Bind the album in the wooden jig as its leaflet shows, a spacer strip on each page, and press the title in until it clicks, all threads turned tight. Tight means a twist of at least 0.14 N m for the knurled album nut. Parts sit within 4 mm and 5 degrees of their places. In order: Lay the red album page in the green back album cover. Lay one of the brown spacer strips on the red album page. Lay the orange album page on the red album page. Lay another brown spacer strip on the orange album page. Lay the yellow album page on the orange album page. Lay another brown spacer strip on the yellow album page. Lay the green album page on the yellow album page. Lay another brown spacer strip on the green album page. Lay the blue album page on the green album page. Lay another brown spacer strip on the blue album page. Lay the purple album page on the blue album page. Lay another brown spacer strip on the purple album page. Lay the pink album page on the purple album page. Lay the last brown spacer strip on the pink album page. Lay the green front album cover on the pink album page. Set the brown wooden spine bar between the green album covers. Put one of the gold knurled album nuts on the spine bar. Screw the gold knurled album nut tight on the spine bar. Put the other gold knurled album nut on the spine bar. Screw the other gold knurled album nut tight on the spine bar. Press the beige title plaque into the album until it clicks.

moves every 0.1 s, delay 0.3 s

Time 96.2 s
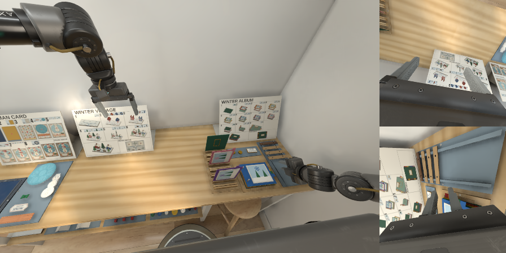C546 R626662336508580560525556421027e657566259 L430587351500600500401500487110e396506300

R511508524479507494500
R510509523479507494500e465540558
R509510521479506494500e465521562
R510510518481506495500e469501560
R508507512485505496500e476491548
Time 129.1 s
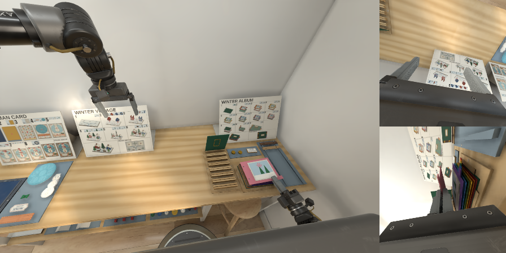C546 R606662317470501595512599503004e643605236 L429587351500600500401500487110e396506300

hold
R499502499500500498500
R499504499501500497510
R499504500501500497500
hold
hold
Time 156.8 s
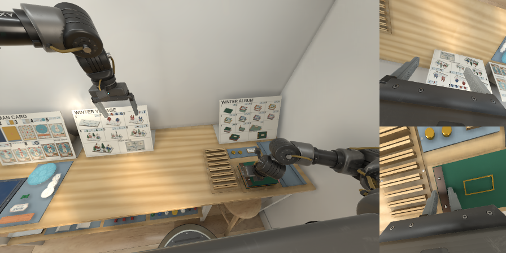C546 R576668325496595531599500512026e638587293 L429587351500600500401500487110e396506300

R497482514497478496500
R496484525496469494500
R493491537495460493500e487487524
R492499546493455492500e481486532
R493507550493452492500e472491536
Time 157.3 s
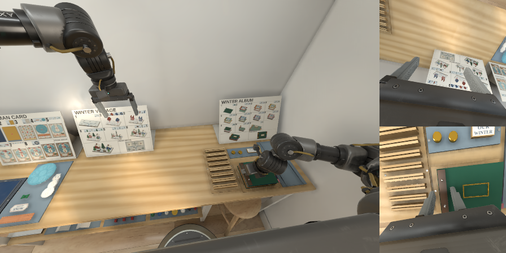C546 R575662328494596527594497533037e637583296 L429587351500600500401500487110e396506300

R493513548493450491500e465492539
R494518543494450491500e460493539
R495519539494453492500
R497518530495462493500
R498513521497473495500
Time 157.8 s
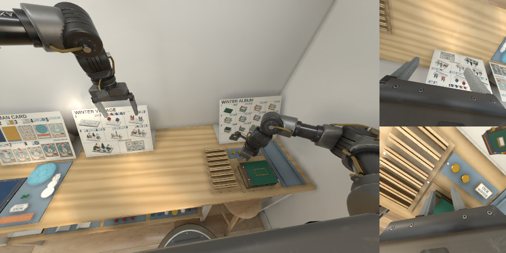C546 R572665351493599509541495591037e622578314 L429587351500600500401500487110e396506300

R500508512499483497500
R500504507500491498500
R500502503500496499500
hold
R500501500500499500500
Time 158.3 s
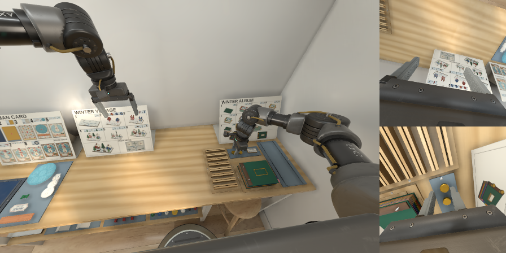C546 R571672362499600500490500600037e610578323 L430587351500600500401500487110e396506300

hold
hold
hold
R500507500
R500514500
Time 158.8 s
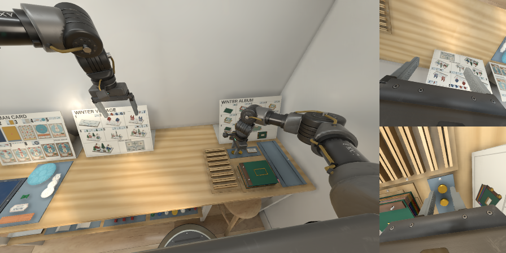C546 R570672363500600500488500599037e609578323 L429587351500600500401500487110e396506300

R500516499
R500512500
R500507500
R500503500500500500463
hold
hold
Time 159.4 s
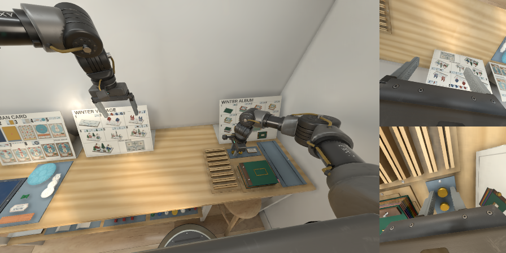C546 R571678363500600500488500599037e607582323 L429587351500600500401500487110e396506300

hold
hold
hold
R500497499
R500486498500494500500
